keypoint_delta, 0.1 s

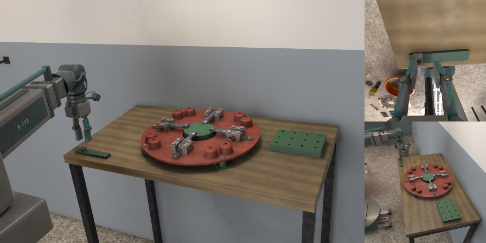R -408 582 1247, -2 100 -4, 88 -1 -48, 30. Camera 1468, -4 41 91, 100 9 0

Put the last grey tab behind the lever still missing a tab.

R485520502497500499498500502
